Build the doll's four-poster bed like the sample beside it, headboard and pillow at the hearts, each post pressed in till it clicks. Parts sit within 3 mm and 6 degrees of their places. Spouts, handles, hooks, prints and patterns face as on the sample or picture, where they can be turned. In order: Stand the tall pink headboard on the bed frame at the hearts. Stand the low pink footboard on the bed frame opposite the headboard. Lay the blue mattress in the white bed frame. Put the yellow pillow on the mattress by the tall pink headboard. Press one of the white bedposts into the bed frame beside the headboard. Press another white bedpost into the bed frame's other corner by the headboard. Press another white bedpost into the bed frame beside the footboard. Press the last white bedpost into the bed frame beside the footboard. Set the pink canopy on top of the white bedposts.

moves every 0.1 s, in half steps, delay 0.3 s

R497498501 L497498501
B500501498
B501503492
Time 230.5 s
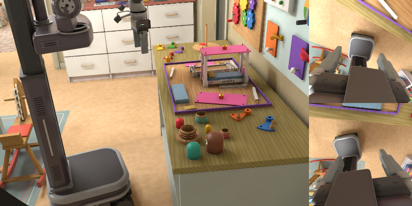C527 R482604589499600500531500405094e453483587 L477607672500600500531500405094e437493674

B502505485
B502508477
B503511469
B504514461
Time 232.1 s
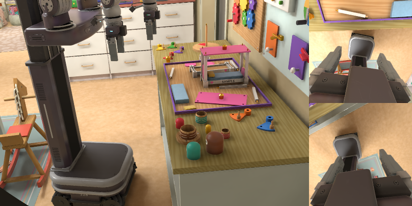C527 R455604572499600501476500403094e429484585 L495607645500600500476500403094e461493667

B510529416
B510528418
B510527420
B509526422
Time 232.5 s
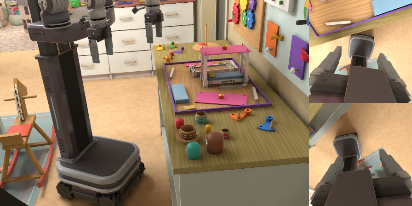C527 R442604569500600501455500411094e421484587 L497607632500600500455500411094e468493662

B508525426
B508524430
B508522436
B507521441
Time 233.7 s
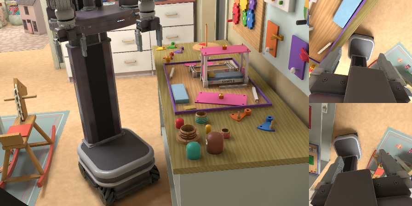C527 R411604576500600501415500447094e402484603 L491607600500600500415500447094e482493639

hold
hold
L505500508500500500480
L515504518500498500500
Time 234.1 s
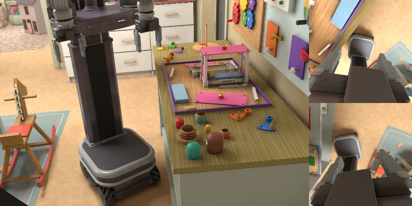C527 R410604576500600501414500448094e401484603 L490607599500600500414500449094e482493639

L526512533499494502500
L538520548499490504500
L550526561498478506500
L557530572497464509500
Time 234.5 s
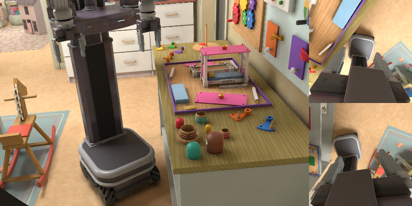C527 R410604576500600501414500448094e401484603 L493609603499600500415500447074e484493640

L560534575497452514500
L563536577497444514500
L563538577499442515500
L565538577500442517500
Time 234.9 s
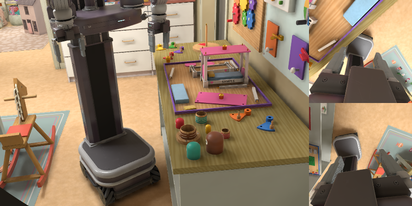C527 R410604576500600501414500448094e401484603 L505615616492600497431492428074e496495644

L564536575500442517500
L563536577501442515500
L563538577501444515500
L566538575501442515500
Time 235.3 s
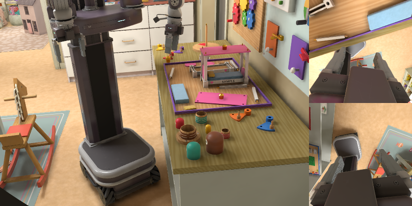C527 R410604576500600501414500448094e401484603 L517623630483598492463486408074e508499650

L566538575501442515500
L566538575501444515500
L566538575501444515500
L567538574501444515500
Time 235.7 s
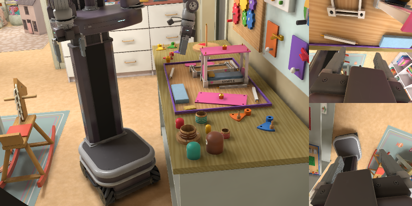C527 R410604576500600501414500448094e401484603 L531631645476596483506484401074e524508663

L569538574501444515500
L567538574500446517500
L567538574500448517500
L566540571498448516500
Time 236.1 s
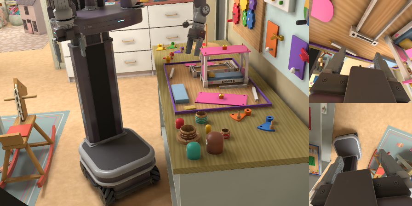C527 R410604576500600501414500448094e401484603 L546639661473592473547488413074e537519679

L564540570498456516500
L559540566497464514500
L546540553499476508500
L532536535501488503500
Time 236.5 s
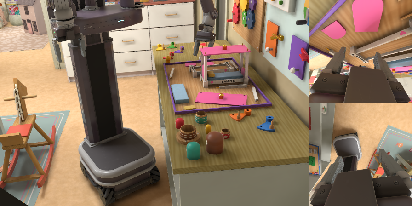C527 R410604576500600501414500448094e401484603 L562649677473588460579497439074e546536698

L517530519502496501500
L504522506
L500512500
hold
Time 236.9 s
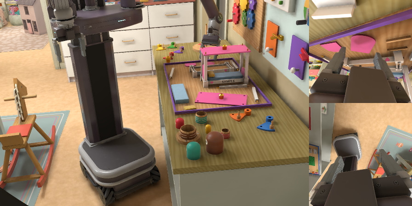C527 R410604576500600501414500448094e401484603 L570657686474586457586500449074e547549704

hold
hold
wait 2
L498496499
L497496501500498500500
